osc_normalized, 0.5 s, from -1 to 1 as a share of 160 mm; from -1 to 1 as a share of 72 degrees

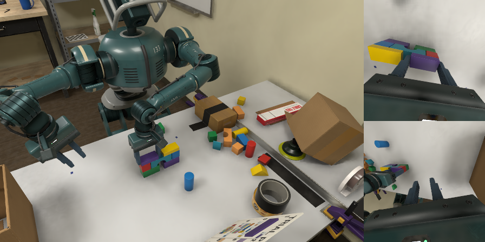R 449 -361 238, -5 31 -95, 16 -93 -31, 28. L 412 -138 85, -4 0 -100, 0 -100 0, 67. Base. Camera 999 -353 744, -67 41 -63, 52 85 0

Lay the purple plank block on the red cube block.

[0.000, 0.000, 0.000, 0.000, 0.000, 0.000, 0.49, -0.001, -0.002, 0.007, 0.000, 0.000, 0.000, -0.46, 0.000, 0.000, 0.000]
